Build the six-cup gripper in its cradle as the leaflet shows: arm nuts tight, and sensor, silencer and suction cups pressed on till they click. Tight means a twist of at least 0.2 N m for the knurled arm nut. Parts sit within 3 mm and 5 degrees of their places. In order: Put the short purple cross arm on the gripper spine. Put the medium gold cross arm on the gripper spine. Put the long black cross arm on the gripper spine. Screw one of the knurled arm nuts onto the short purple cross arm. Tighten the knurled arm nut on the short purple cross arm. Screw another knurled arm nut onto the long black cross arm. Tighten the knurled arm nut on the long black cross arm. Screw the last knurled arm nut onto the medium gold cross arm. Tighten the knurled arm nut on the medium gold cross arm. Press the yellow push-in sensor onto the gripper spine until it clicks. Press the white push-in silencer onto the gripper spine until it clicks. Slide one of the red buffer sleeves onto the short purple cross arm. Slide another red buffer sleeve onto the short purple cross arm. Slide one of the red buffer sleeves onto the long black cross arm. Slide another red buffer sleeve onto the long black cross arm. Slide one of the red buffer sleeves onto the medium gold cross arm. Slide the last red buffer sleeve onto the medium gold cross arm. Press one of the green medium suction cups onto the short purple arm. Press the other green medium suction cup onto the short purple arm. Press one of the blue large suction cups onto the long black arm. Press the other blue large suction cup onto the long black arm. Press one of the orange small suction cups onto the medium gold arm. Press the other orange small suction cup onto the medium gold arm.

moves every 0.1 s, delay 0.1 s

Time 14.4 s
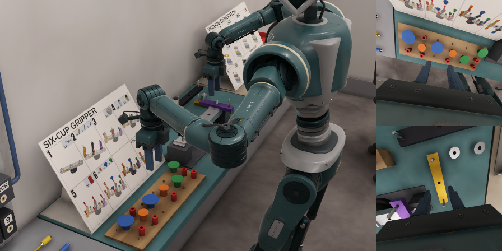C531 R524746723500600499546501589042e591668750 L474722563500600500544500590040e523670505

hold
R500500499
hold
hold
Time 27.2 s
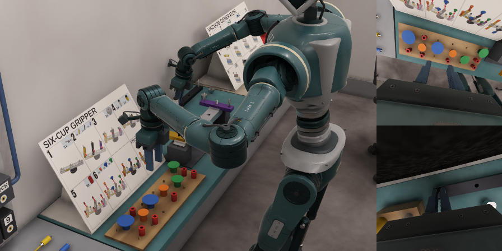C531 R487758725481598510547500588008e566677736 L474722563500600500544500590040e523670505

hold
hold
R500491499
R500479498
R500462494
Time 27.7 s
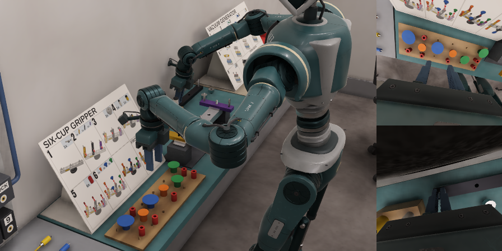C531 R487757725481598509547501588007e566676736 L474722563500600500544500590040e523670505

R501451488
R500449478500504500500
R500454469500511500500
R500461461501524499500
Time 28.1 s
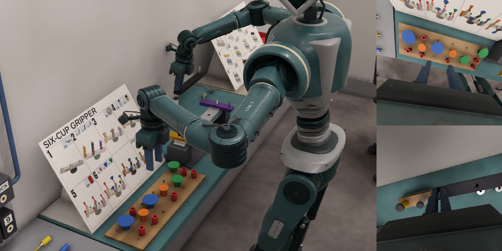C531 R487737718481598510551501586007e567668739 L474722563500600500544500590040e523670505

R501467456501538499500e474483481
R502473453501550500500e470487475
R502478452501557501500e468490470
R503482451500558500500e469494467
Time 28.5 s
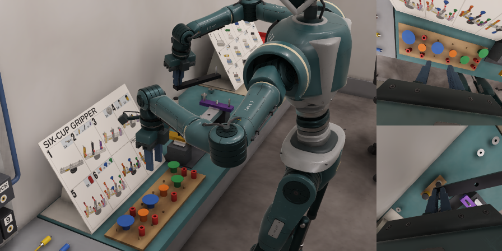C531 R488724700490598519590501544007e558661732 L474722563500600500544500590040e523669505

R503485451500557500500
R503493455500551500500
R503503460501542500500
R502512470500525500500
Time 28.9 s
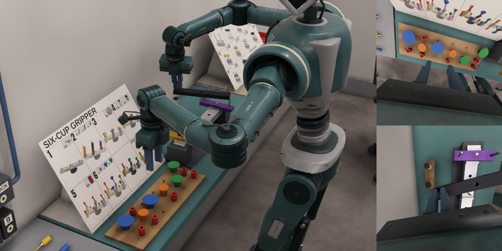C531 R489720683504598520597501476007e546660718 L474722563500600500544500590040e523670505

R501519480500510500500
R500520490
R500515496
R500507499
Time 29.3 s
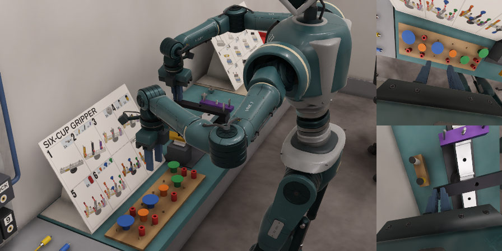C531 R490727673508598519589501454007e542664711 L474722563500600500544500590040e523670505

R501502500499500499500
hold
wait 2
R500500500
R501502500500502499500
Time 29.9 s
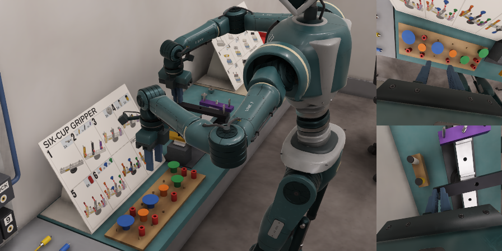C531 R490729673509598519589501454007e542666711 L474722563500600500544500590040e523670505

R502505500
R502505500499502499500
R502505500499502499500
R501505500
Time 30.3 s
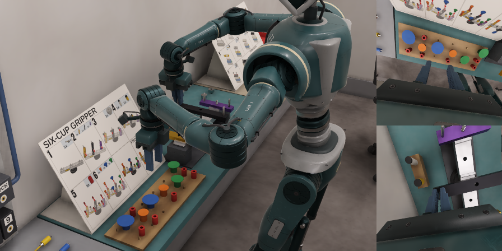C531 R490730673509598519588501452007e542667711 L474722563500600500544500590040e523670505

R501505499
R500505499
R501505500499500501500
R502504501499500503500
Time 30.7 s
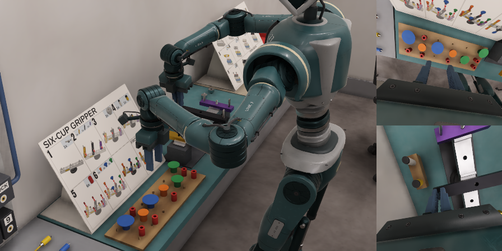C531 R490733673510598518587500451007e542668711 L474722563500600500544500590040e523670505

R500499500500500499500
hold
hold
hold
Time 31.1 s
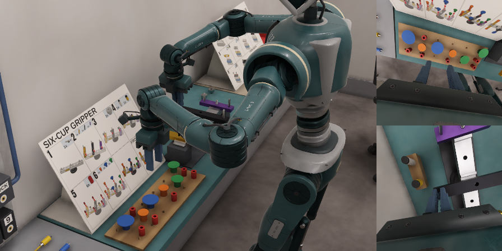C531 R490733673510598517587500451007e542668711 L474722563500600500544500590040e523670505

hold
hold
R500496500
R501492500
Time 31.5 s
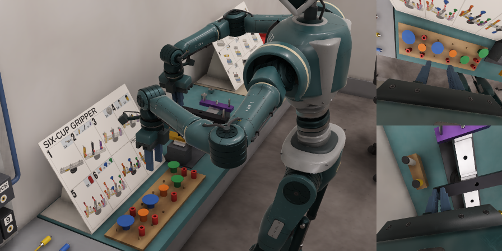C531 R490733673510598518587500451007e542668711 L474722563500600500544500590040e523670505

R501491500
R501493499
R501496499
hold
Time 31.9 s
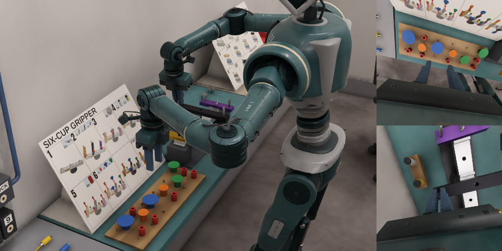C531 R490730673510598518587500451007e542667711 L474722563500600500544500590040e523670505

hold
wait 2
R500500501
R500503501
R500505501500500500500
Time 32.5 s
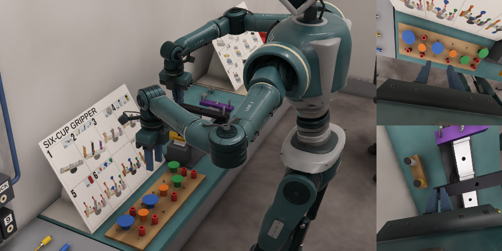C531 R490730673510598518587500451007e542666711 L474722563500600500544500590040e523670505

R500505500
R500505500
R500505500
R501505500
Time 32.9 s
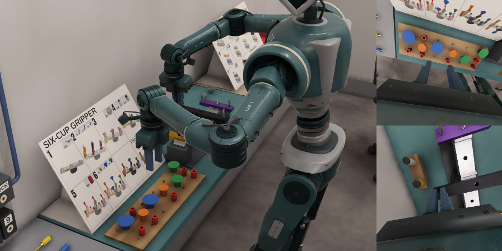C531 R490733673509598518587501451007e542668711 L474722563500600500544500590040e523670505

R502504500499500502500
R502504501498500504500
R502504501498500504500
R502505500
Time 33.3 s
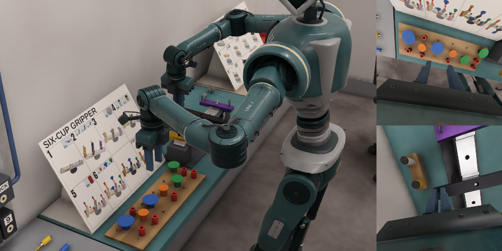C531 R491735674505598516587504451007e544669713 L474722563500600500544500590040e523670505

R501505500
R500505500500500497500
R499505499500499496500
R499504499501499496500
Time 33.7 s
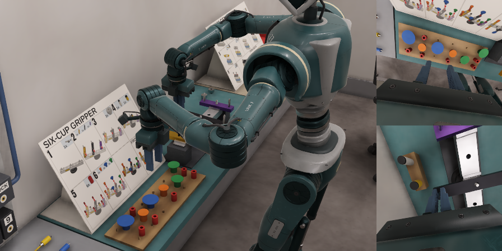C531 R491737674506598516587503450007e544670714 L474722563500600500544500590040e523670505

R499504499501500496500
R499504499
R500505500
R500505500
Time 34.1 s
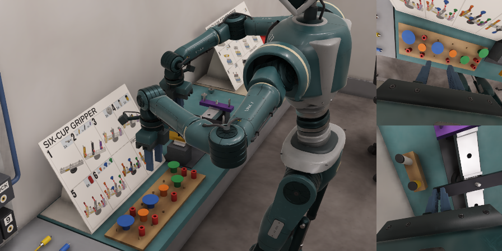C531 R490740673510598518587500451007e542671711 L474722563500600500544500590040e523670505

R501504500
hold
hold
R500499500
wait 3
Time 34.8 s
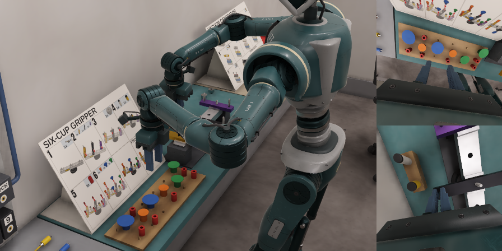C531 R490740674510598517587500451007e543672710 L474722563500600500544500590040e523670505

R500500500500500500517
hold
hold
hold
hold
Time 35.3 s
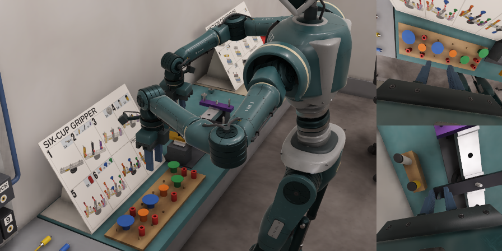C531 R490740674509598517587500451023e543672711 L474722563500600500544500590040e523670505

hold
R500493500
R500484499501500500500
R500476500
R501473502500499500500
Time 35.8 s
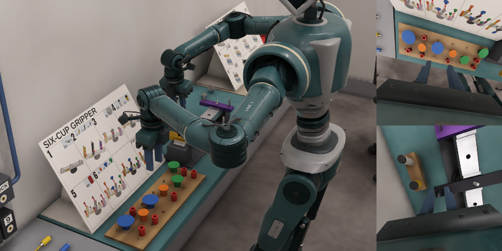C531 R490736673510598518587501451024e542670711 L474722563500600500544500590040e523670505

R505480513499493500500
R509491526498485500504
R514502541497477500500
R517508552496472501504
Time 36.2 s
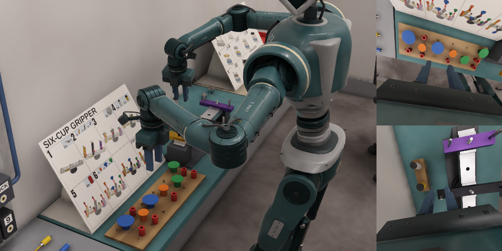C531 R493730681507598517593500464028e545666717 L474722563500600500544500590040e523670505

R520512559496467500500
R521515561496464499500
R521516561495462499500
R522516560495460498505
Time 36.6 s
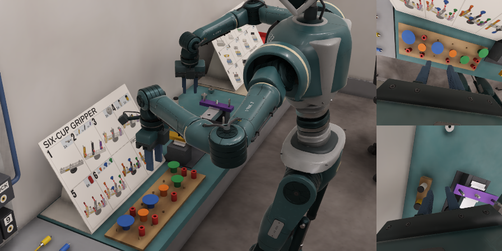C531 R500734702499599514600500505030e562666735 L474722563500600500544500590040e523670505

R523516560495460497500
R522518559496461497500
R519520553496464497500
R517522545497466497504
